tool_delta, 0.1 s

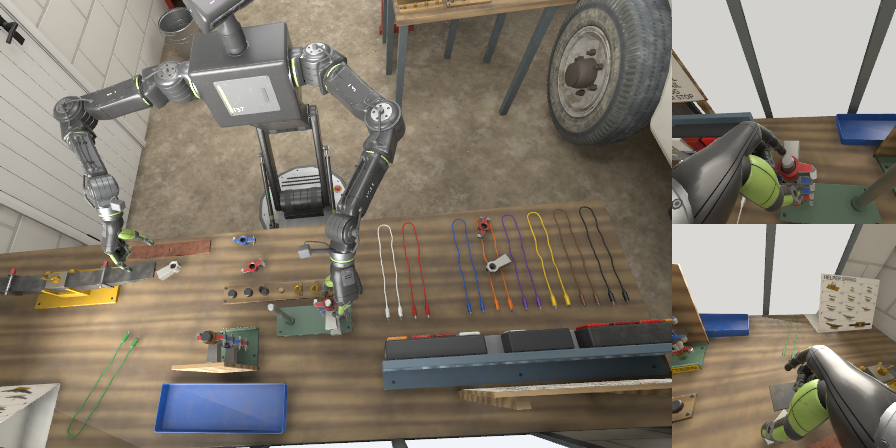R -698 959 351, 38 90 -23, -51 0 -86, 55, tips 15 -1 124, 15 95 125, 7 43 74, -10 40 66, -21 39 59. L -114 937 192, -41 89 -20, -43 0 90, 28, tips 15 -17 124, 15 -77 125, 7 -43 71, -10 -41 62, -22 -39 56. Base. Camera 1167, -10 91 41, 99 11 0

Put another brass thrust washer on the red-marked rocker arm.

R500500500500500500500t500500500i500500500m500500500r500500500l500500500 L496501480500500500503t500502500i500499500m500499502r500500502l500499501 B500500500
